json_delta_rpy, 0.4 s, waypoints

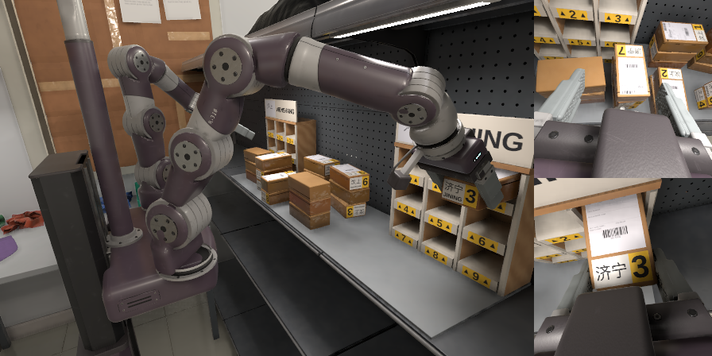R 510 -489 216, 65 -2 -76, -3 -100 0, 73. L 414 288 230, 81 -14 -56, -17 -99 -1, 94. Base. Camera -12 -789 423, 40 86 -31, 90 -44 -6

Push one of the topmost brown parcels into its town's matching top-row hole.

{"right": {"position": {"x": 43.7, "y": -1.7, "z": -2.6}, "rotation": {"roll": -0.1, "pitch": -0.5, "yaw": 0.0}, "grip": 0.74}, "left": {"position": {"x": 0.7, "y": -0.1, "z": -0.3}}, "base": {"forward": -0.1, "left": 0.1, "turn_left": 0.0}}
